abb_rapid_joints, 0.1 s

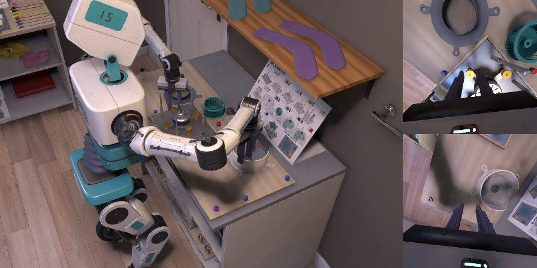R joints 123 59 -124 103 -75 82 112, 448 -330 946, 0 0 -100, 96 28 0, 37. L joints 110 40 -121 122 -86 68 -49, 370 162 862, 0 0 -100, 81 -59 0, 36. Torso joints 333. Base. Camera -227 -1247 2142, 34 64 -69, 89 -46 0
T_ROB_R: MoveAbsJ [122.6,59.1,-123.6,103.0,-75.2,81.8,111.8], vmax, fine, tool0;
T_ROB_R: g_MoveTo 36.9;
T_ROB_L: MoveAbsJ [110.3,40.1,-120.6,122.0,-85.7,67.5,-49.0], vmax, fine, tool0;
T_ROB_L: g_MoveTo 36.2;
Set_torso [333.3];
Set_base [0.0,0.0,0.0];

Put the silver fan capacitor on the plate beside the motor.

T_ROB_R: MoveAbsJ [122.7,59.1,-123.5,103.0,-75.1,82.0,111.7], vmax, fine, tool0;
T_ROB_L: MoveAbsJ [111.4,39.5,-121.7,122.0,-85.0,66.7,-21.6], vmax, fine, tool0;
Set_torso [332.3];
Set_base [-0.2,0.0,0.0];
